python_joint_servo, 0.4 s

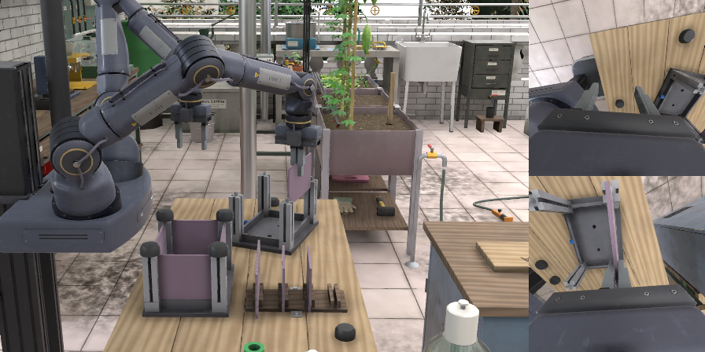R joints -15 59 19 61 -36 75 -28, 572 9 195, 0 0 -100, 93 -37 0, 4. L joints 5 -3 6 136 -26 50 -86, 272 241 207, 0 0 -100, 97 -26 0, 66. Torso joints 581. Base. Camera 486 -1600 673, 0 96 -29, 100 0 0
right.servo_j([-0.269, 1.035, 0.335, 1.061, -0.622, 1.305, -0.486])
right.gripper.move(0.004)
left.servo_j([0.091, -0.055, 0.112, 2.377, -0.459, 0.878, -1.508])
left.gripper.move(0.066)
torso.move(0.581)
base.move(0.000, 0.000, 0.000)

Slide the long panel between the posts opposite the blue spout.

right.servo_j([-0.242, 1.114, 0.300, 1.116, -0.650, 1.167, -0.463])
right.gripper.move(0.000)
